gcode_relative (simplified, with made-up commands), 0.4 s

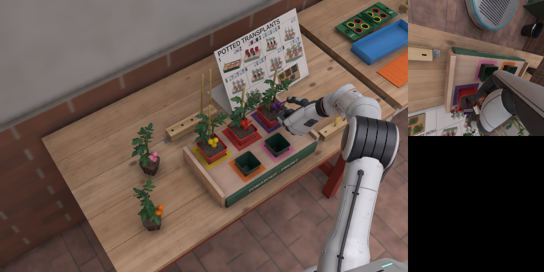R 735 -300 939, 91 3 -41, -35 58 -73, 24, tips 22 35 177, 22 98 178, 9 62 105, -14 57 93, -30 55 84. Base. Camera -43 339 2119, 54 -22 -82, -37 -93 0

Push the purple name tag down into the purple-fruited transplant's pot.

G91 G1 X15.0 Y4.0 Z-3.3 A0.1 B0.2 C0.1 S17.0
M100 (thumb) 0.1 4.5 0.0
M100 (index) -0.5 -4.1 0.3
